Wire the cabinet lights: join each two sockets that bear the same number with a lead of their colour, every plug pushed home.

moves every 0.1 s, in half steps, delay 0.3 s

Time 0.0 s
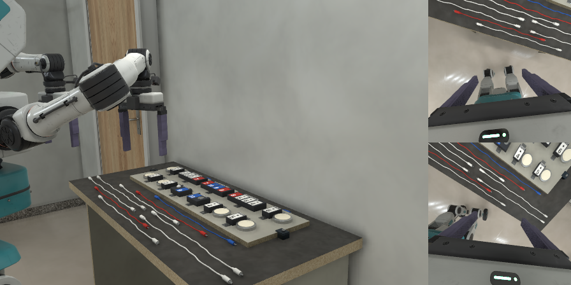C512 R443570540500600500586500449128e439516466 L365571581500600501586500449128e303504623

hold
B502500497
B507500488
B513500475
B520499462
R502502499 B526499452
L503500500 B531498443
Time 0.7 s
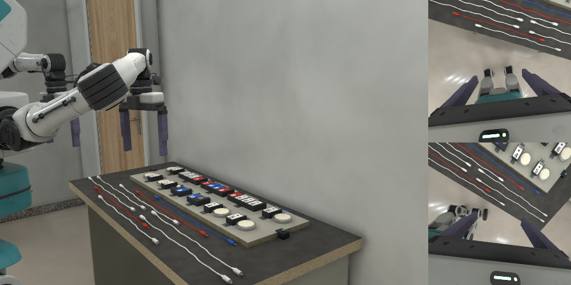C512 R444570539500600500584500446128e439516466 L368571582500600501584500446128e305504624

R502500499 B534498435
L502500499 B537498429
B540498425
R500500500 B541497424
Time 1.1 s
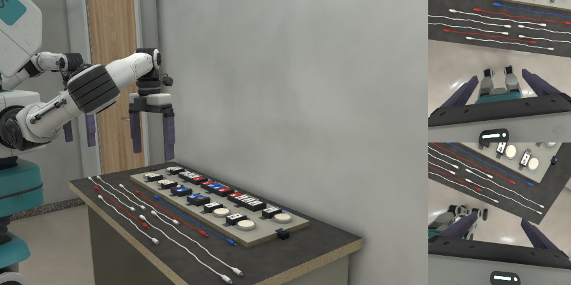C512 R451570530500600500577500436128e436517458 L381571583500600501577500436128e325504633

B540497425
B538497427
L499500498 B536497431
B533498438
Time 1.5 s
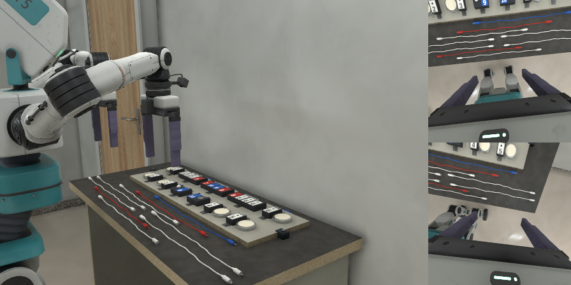C512 R461570511500600500558500419128e429517447 L406571580500600500558500419128e360504642

B528499447
B523499457
B517499468
R498500501 B511500480
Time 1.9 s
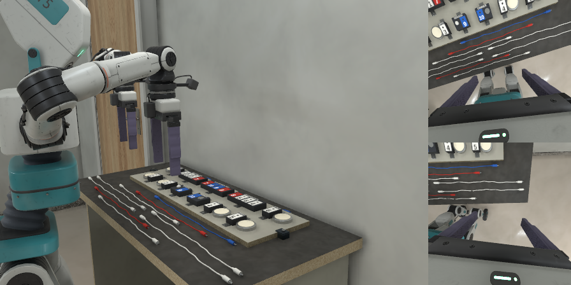C512 R465570495500600501541500409128e420517438 L425571573500600501541501409128e394504643

R500500503 L498500501
B500500504
B499500515
B500500526
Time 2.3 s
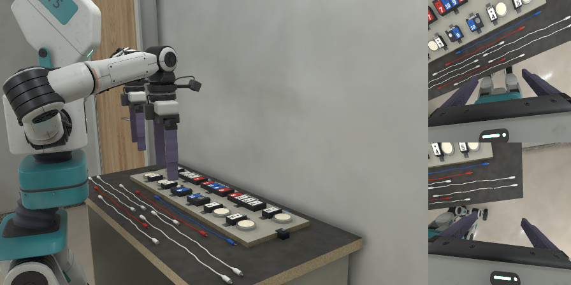C512 R466570488500600501533500405128e415517434 L433571569500600501533501405128e411504641

R503500503 L503500503 B500500535
R503500503 B500500544
L498500501 B500500553
R500500500 B501500561
